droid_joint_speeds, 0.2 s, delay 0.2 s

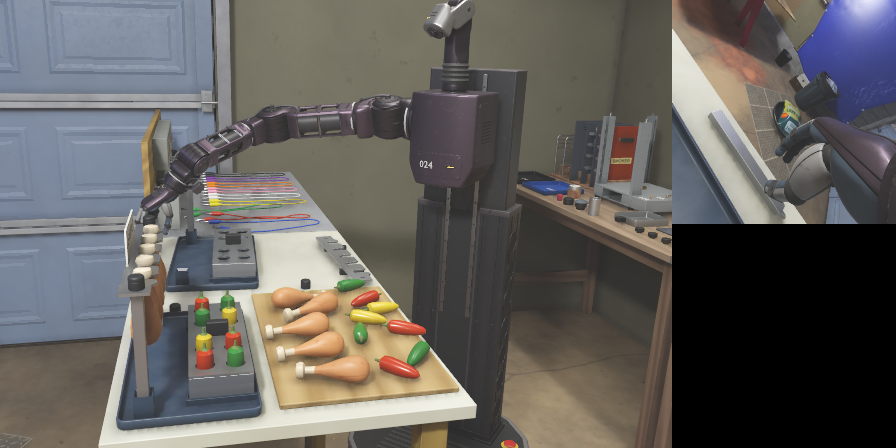R joints 73 74 -88 68 60 -48 40, 501 -571 86, -8 -12 -99, 84 -55 0, 29, tips 12 18 105, 20 60 106, 6 60 105, -8 33 56, -18 33 50. Torso joints 652. Base. Camera 1559 613 535, -82 -51 -27, -54 84 2

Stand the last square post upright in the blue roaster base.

[-0.17, -0.09, 0.01, -0.25, 0.11, 0.21, 0.09, 0.64, 0.000, 0.000, 0.000, 0.000, 0.000, 0.000, 0.000, 0.000, 0.000, 0.000, 0.000, 0.000, 0.000, 0.000, 0.000, 0.000, 0.000, 0.000, 0.00]
